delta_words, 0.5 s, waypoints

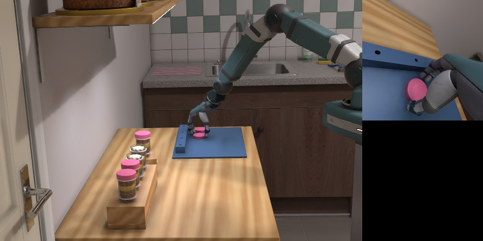R 52 614 2062, 0 100 0, -73 0 68, 58, tips 15 10 124, 21 83 125, 4 83 125. Base. Camera 643, -1 26 96, 100 3 0

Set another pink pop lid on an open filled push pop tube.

R right 1 down 6 close 7t500505500i500495500m500495500 B500500500
